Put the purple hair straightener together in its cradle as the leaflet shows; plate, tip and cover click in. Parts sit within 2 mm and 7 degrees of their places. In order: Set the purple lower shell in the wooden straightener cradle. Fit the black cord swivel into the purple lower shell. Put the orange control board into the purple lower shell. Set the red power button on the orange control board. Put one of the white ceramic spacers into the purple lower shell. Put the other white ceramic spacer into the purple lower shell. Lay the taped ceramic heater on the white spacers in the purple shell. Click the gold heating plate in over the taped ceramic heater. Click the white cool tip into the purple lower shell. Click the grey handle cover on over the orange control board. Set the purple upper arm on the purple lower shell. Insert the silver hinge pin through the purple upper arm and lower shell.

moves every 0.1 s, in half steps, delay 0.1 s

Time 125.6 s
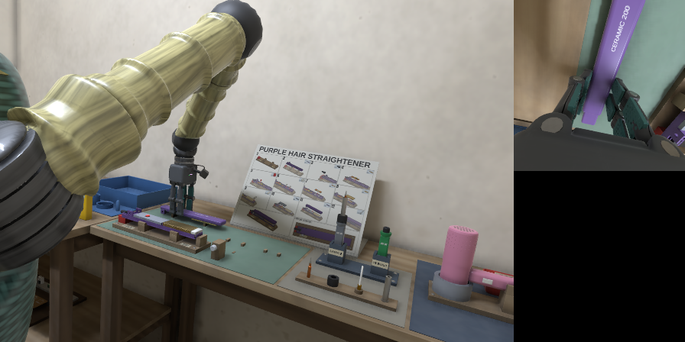C510 R444584531500600500455500411035e484462438

R486426462
R478434431e505438444
R471454404498500500500e508438437
R467476388e504440438
R463492387e497444444
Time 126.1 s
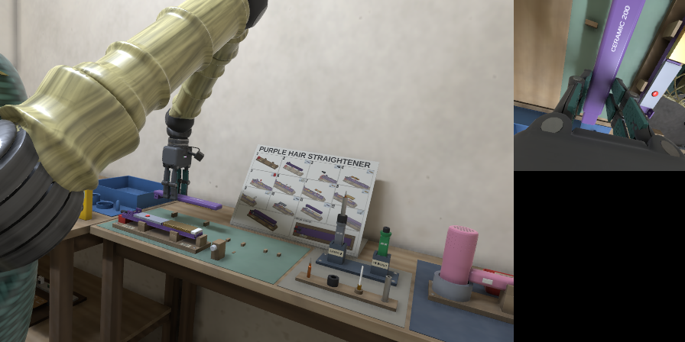C510 R439570515500600501455501411035e484446423

R467502394e493454455
R472508410e493466463
R482510438e496480478
R489512465e496492493
R495508485e498498498
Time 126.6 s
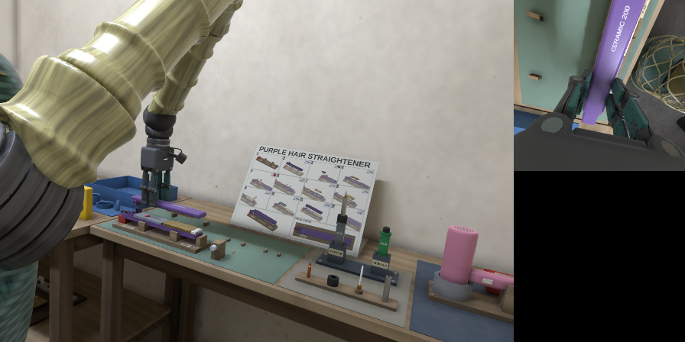C510 R432571492500600500456500410035e482437414

R497506495e498502502
R498502498e500502502
hold
R500500500
hold
